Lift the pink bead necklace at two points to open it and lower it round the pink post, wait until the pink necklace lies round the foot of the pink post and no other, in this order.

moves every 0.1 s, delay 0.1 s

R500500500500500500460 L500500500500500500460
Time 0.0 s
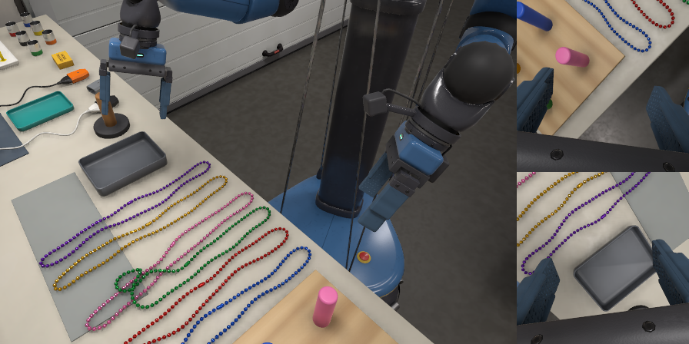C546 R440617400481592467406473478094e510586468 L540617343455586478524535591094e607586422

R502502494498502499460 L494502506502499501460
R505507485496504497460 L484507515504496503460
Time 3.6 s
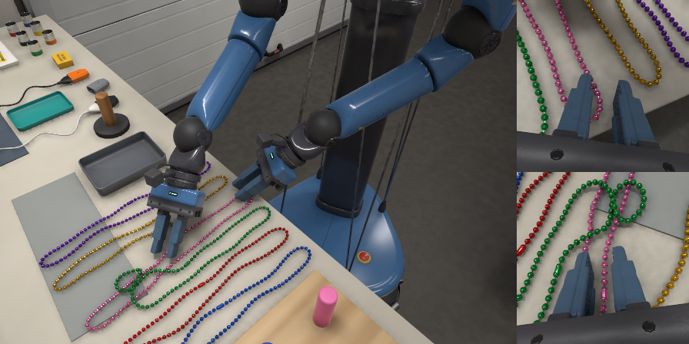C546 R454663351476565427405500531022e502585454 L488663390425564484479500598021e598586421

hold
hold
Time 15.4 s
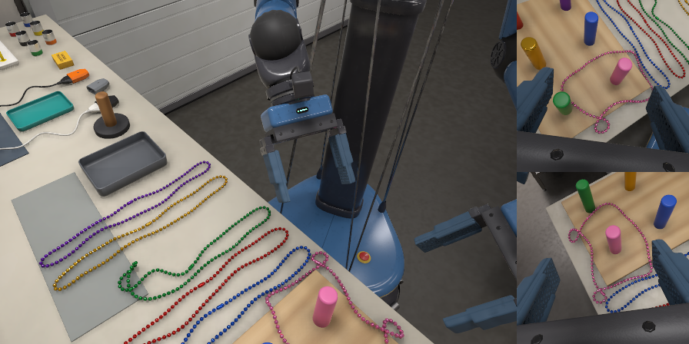C546 R521609344526567430406500465094e509586463 L552608308426567498497500600094e605578388

hold
hold
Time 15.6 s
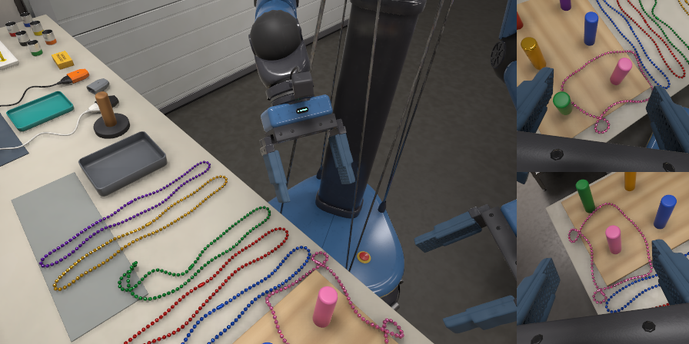C546 R521609344526567430406500465094e509586463 L552608308426567498497500600094e605578388

hold
hold
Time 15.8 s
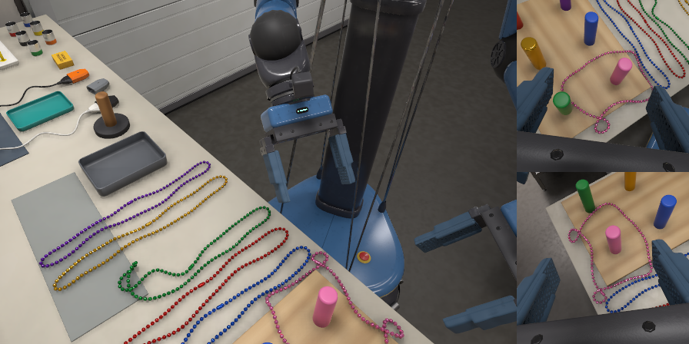C546 R521609344526567430406500465094e509586463 L552608308426567498497500600094e605578388

hold
hold
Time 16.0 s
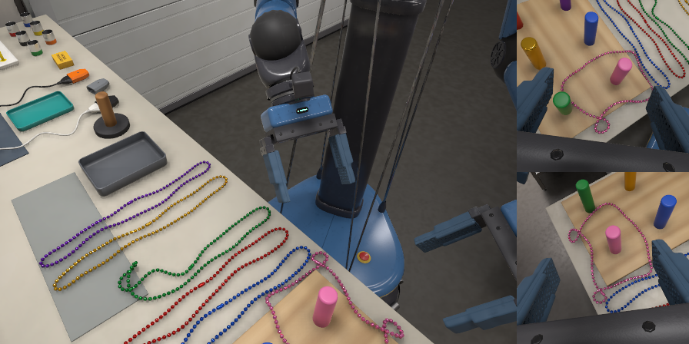C546 R521609344526567430406500465094e509586463 L552608308426567498497500600094e605578388

hold
hold
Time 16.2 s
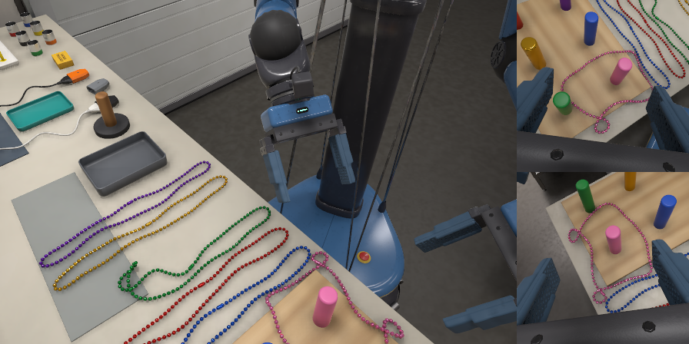C546 R521609344526567430406500465094e509586463 L552608308426567498497500600094e604578388

hold
hold
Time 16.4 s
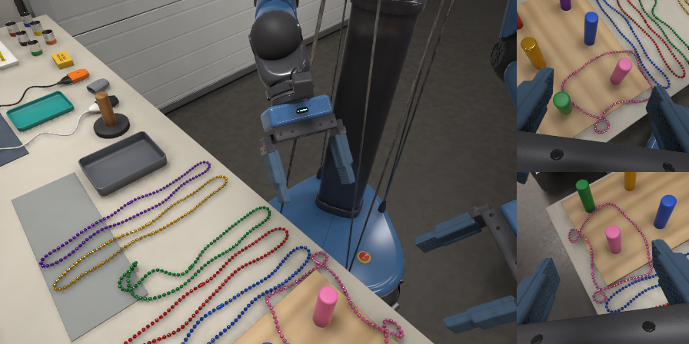C546 R521609344526567430406500465094e509586463 L552608308426567498497500600094e604578388

hold
hold
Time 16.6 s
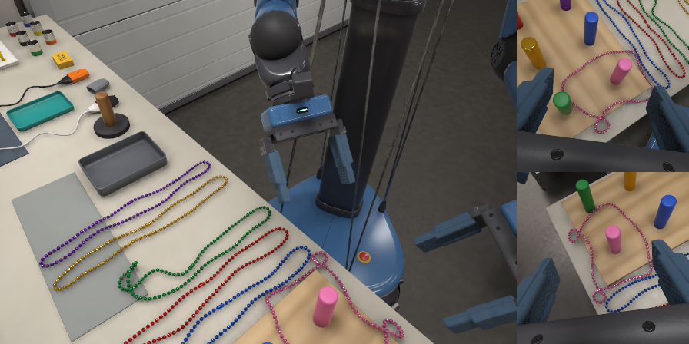C546 R521609344526567430406500465094e509586463 L552608308426567498497500600094e604578388

hold
hold
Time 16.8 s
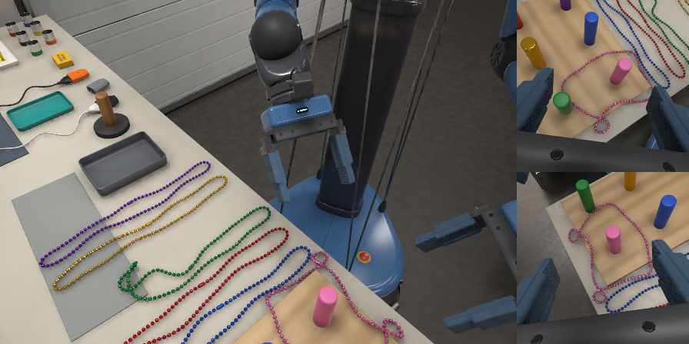C546 R521609344526567430406500465094e509586463 L552608308426567498497500600094e604578388

hold
hold
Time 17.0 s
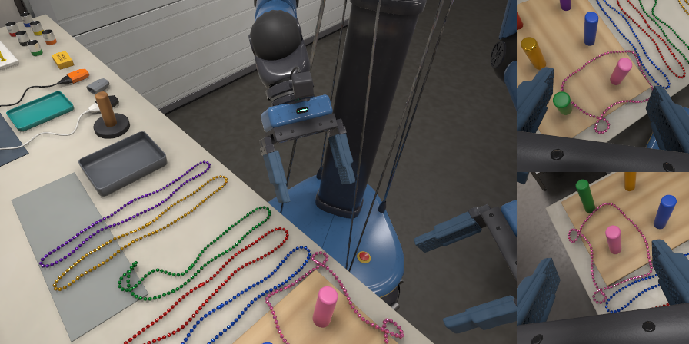C546 R521609344526567430406500465094e509586463 L552608308426567498497500600094e604578388

hold
hold
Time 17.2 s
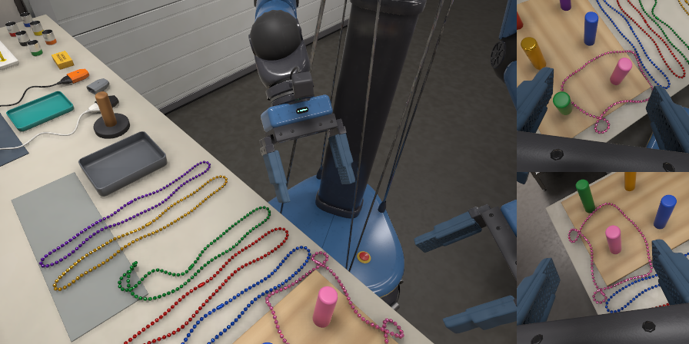C546 R521609344526567430406500465094e509586463 L552608308426567498497500600094e604578388

hold
hold
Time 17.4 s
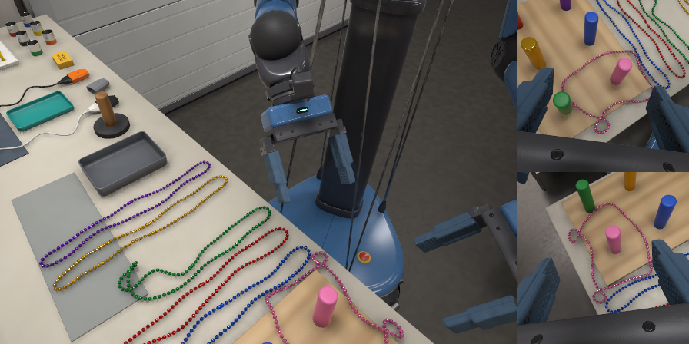C546 R521609344526567430406500465094e509586463 L552608308426567498497500600094e604578388

done
